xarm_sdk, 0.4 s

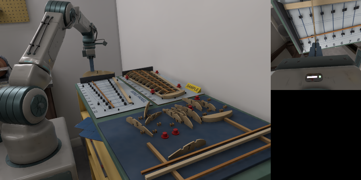R 375 542 108, -3 -1 -100, -14 -99 1, 2. Base. Camera 161 -663 387, 34 88 -34, 92 -39 -7
arm.set_servo_cartesian([375.1, 541.9, 108.3, 179.4, 1.8, -8.3])
arm.set_gripper_position(17)
base.move(0.0, 0.0, 0.0)

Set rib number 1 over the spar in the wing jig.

arm.set_servo_cartesian([382.2, 621.2, 79.8, 180.0, 1.8, -0.4])
arm.set_gripper_position(0)
